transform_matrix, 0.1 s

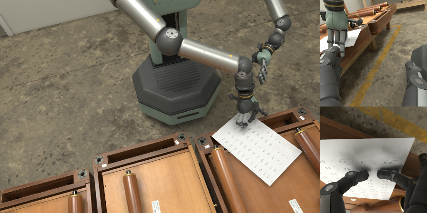R 587 179 102, 38 6 -92, -43 89 -12, 14, tips 0 -18 129, 23 90 138, 0 14 129, -23 95 136. L 344 287 138, 50 -83 -27, -86 -42 -29, 126, tips 0 76 145, 23 -74 147, 0 -74 147, -23 -74 147. Camera 1102 -247 1103, -59 6 -81, 24 96 -10
right matrix: -0.817 -0.434 0.380 0.587 -0.447 0.893 0.059 0.179 -0.365 -0.122 -0.923 0.102; gripper: 0.014; thumb: 0.000 -0.018 0.129; index: 0.023 0.090 0.138; middle: 0.000 0.014 0.129; ring: -0.023 0.095 0.136
left matrix: -0.129 -0.858 0.497 0.344 -0.375 -0.422 -0.825 0.287 0.918 -0.293 -0.267 0.138; gripper: 0.126; thumb: 0.000 0.076 0.145; index: 0.023 -0.074 0.147; middle: 0.000 -0.074 0.147; ring: -0.023 -0.074 0.147

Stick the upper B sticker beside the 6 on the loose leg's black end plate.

right matrix: -0.819 -0.429 0.382 0.588 -0.445 0.894 0.049 0.177 -0.363 -0.130 -0.923 0.100; gripper: 0.012; thumb: 0.000 -0.016 0.128; index: 0.023 0.093 0.136; middle: 0.000 0.013 0.130; ring: -0.023 0.097 0.134
left matrix: -0.131 -0.857 0.498 0.344 -0.376 -0.422 -0.825 0.288 0.918 -0.295 -0.267 0.138
